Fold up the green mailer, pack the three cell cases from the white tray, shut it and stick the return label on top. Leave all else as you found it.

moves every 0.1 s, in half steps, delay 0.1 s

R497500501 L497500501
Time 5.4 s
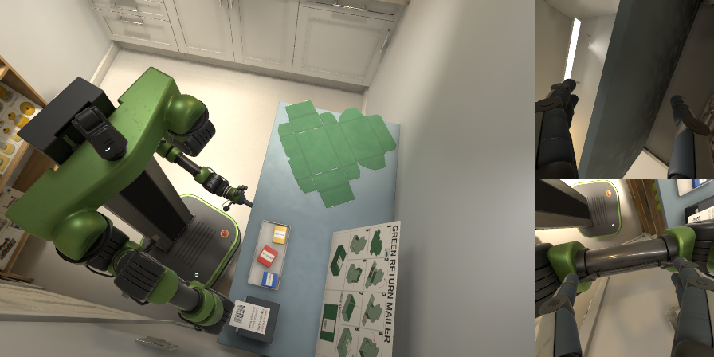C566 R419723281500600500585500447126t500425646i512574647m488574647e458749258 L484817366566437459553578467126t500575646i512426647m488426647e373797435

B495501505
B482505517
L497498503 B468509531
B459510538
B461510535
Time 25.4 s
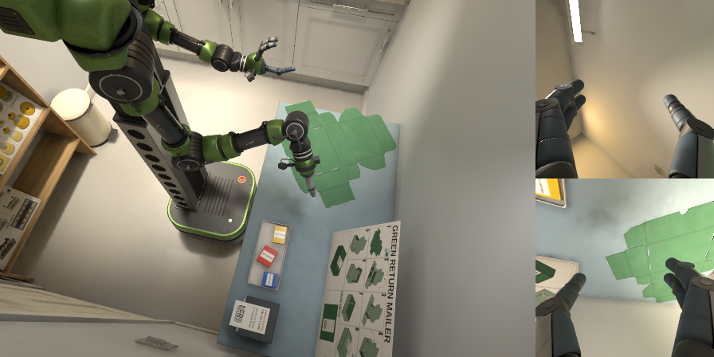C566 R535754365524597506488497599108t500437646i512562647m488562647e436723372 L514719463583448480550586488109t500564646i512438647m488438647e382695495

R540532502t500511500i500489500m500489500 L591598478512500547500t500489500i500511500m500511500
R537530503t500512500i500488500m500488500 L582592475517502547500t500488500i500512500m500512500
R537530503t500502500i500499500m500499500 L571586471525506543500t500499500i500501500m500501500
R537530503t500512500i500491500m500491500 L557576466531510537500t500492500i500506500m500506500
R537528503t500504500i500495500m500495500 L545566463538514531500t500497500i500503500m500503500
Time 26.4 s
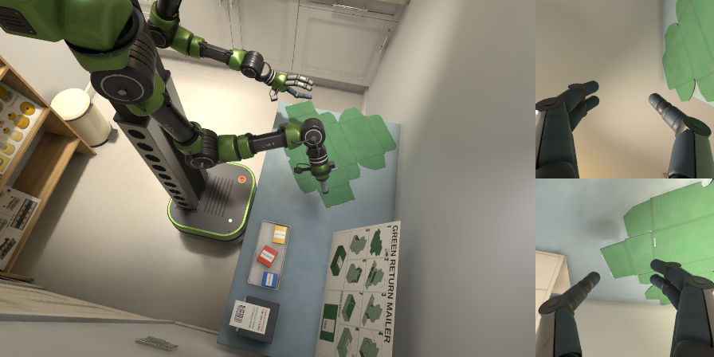C566 R547764366524597506488497599071t500456646i512544647m488544647e447721373 L538751451592501461509597523063t500540645i512459646m488459646e403712491

L517542476542520518500
L516542480542520518500t500504500
L515540482542520518500
L514538486542520518500
L510536489542518518500
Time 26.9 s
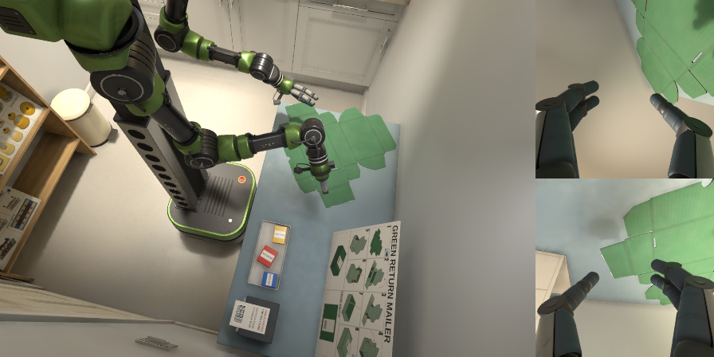C566 R547764366524597506488497599072t500455646i512544647m488544647e447721373 L542760446584525452503587549071t500545645i512457647m488457647e412716490

L509534493542518518500
L508532495542518520500
L509530499542518520500
L508528501541516522500
L507524505541516522500
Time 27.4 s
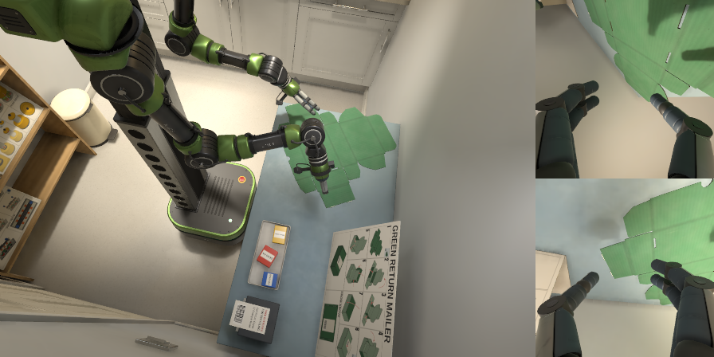C566 R547764366524597506488497599072t500455646i512544647m488544647e446721373 L544767445574548453500569572072t500545645i512456647m488456647e421720489

L504520508542514524500
L501514509542514524500
L500510511542514526500
L498508512540512525500
L497502514539512527500
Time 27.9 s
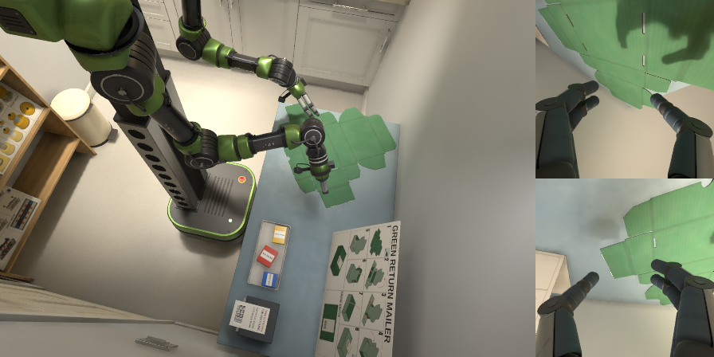C566 R547764366524597506488497599072t500455646i512544647m488544647e446721373 L544771447560571463499546589072t500545645i512456647m488456647e431722486

L494496515538510529500
L492490516540510530500
L486484516540508532500
L483480513537506533500
L479472511536504535500
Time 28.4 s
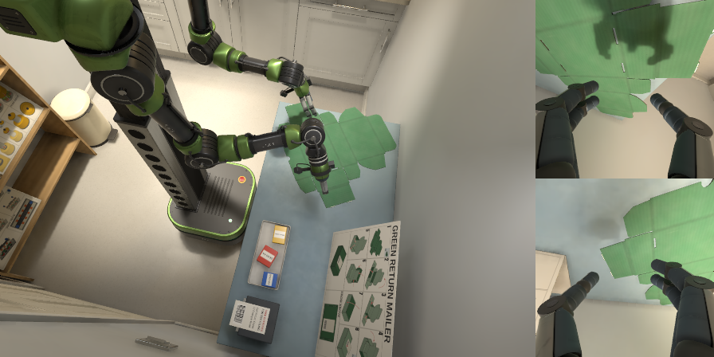C566 R547764366524597506488497599072t500455646i512544647m488544647e446721373 L543771450542589481499521598072t500545645i512456647m488456647e441724482

L478466509532502535500
L483472505523500525500
L489482502513500516500
hold
hold
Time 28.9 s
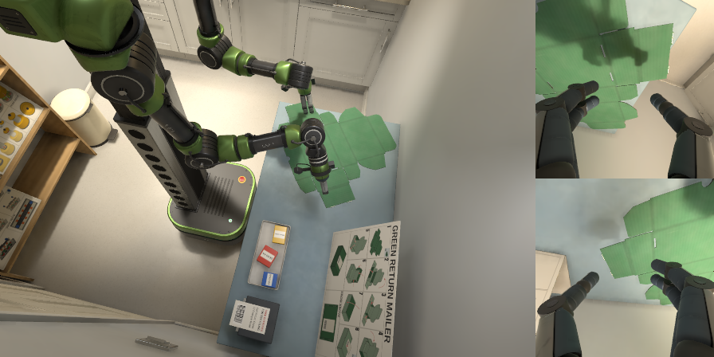C566 R547764366524597506488497599072t500455646i512544647m488544647e446721373 L539767452525597497498504600072t500545645i512456647m488456647e450724478

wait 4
R498498499
R496498499
hold
hold
hold
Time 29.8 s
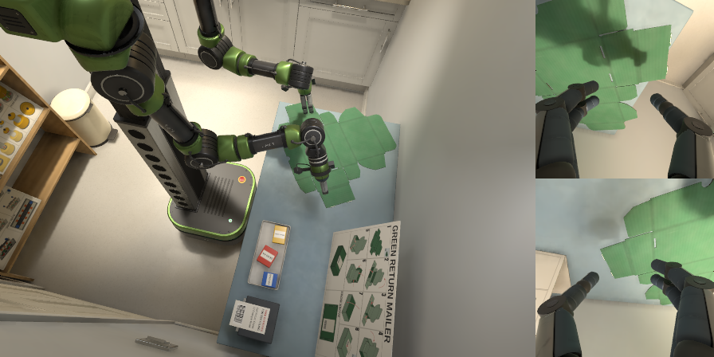C566 R547764366524597506488497599072t500455646i512544647m488544647e446721373 L539766452524597497498503600072t500545645i512456647m488456647e451724477

hold
R514526509500494500500 L490522505500490500500
R531552515500488500500 L484546509500480500500
R543576522500480500500 L476568514500472500500
R549584524500478500500 L475574516500468500500
R550586527500478500500 L475576516500468500500
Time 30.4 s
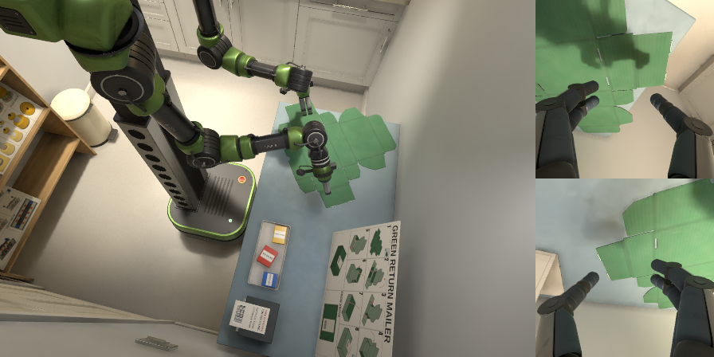C566 R551770368523597507483497598072t500455646i512544647m488544647e449721373 L537772453524597499490503599072t500545645i512456647m488456647e450724478

R546586525500478500500 L477578517500468500500
R534586519501484498500 L481580512
R517584511 L487580506500486500500
R505568504 L493566502
R500550500 L496550500
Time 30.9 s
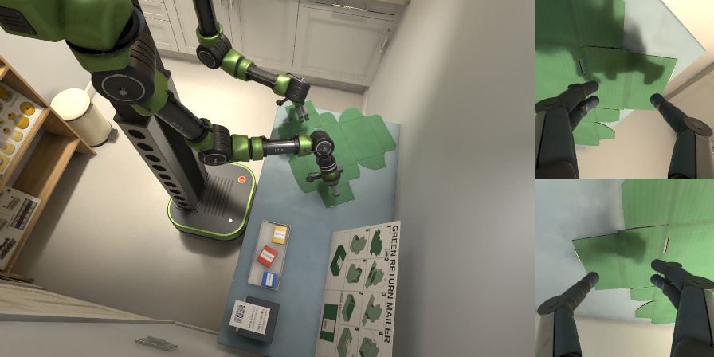C566 R559788372521597510470497595072t500455646i512544647m488544647e457718375 L534788456524597504472503596072t500545645i512456647m488456647e450724478

R498536499 L497536501
R496528499 L498528499
R491518497500504500500 L501518498500504500500
R483516494500506500500 L503516499500508500500
R469516485499512502500 L508516496499514502500
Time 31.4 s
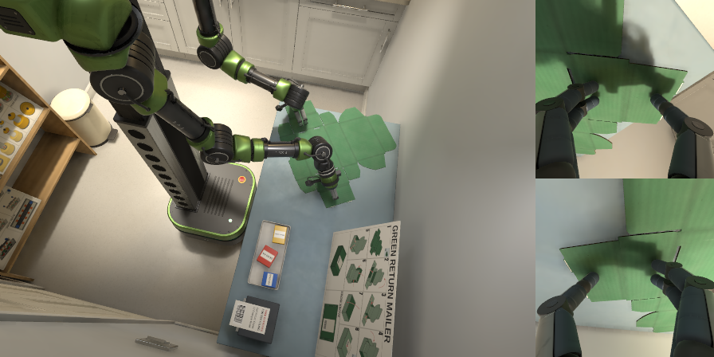C566 R560794372523597510470497595072t500455646i512544646m488544647e459717375 L534794456525597504472503596072t500545645i512457646m488456647e451724477

R454516479499518502500 L513516494500518500500
R439516473499524502500 L518516492500524500500i500498501
R431516473500526504500i500498501 L523516489500528500500t500498501
R425516472500530504500 L526516488500530500500t500497501
R424516474500530504500t500501500 L528516487499532497500t500496501i500494502
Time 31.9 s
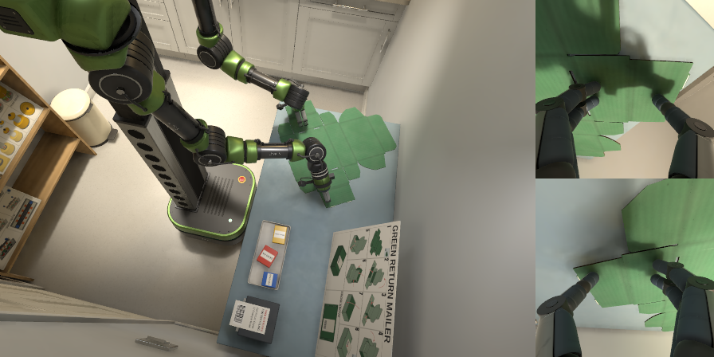C566 R553794369525597508481497598073t500455646i512546646m488544647e453719374 L535794455524597501483503598073t500548645i512460645m488456647e451724477

R424514476499530504500t500501500 L527516484499532497500t500495501i500493502
R423512478497530503500i500496501 L525516484498532499500i500492502
R421512482497530503500 L521516482500532500500t500494501
R422512486497530501500i500495501 L520516482500530500500
R425512489497528503500i500494501 L517516483500530500500
